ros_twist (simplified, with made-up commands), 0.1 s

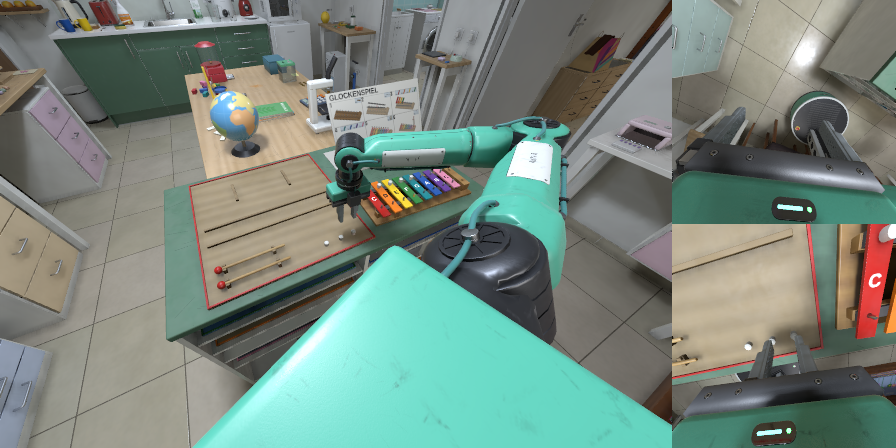R 413 -426 81, 0 0 -100, -38 -92 0, 32. L 442 446 319, 0 0 -100, 0 -100 0, 110. Base. Head -46 48. Camera 107 -57 578, 46 -48 -75, -72 -69 0

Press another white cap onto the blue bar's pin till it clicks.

right_twist: {linear: {x: 0.017, y: 0.203, z: -0.037}, angular: {x: 0.00, y: 0.00, z: 0.00}}
right_gripper: {position: 0.032}
left_twist: {linear: {x: 0.000, y: 0.000, z: 0.000}, angular: {x: 0.00, y: 0.00, z: 0.00}}
left_gripper: {position: 0.110}
cmd_vel: {linear: {x: 0.000, y: 0.000}, angular: {z: 0.00}}
head: {pan: 0.00, tilt: 0.00}
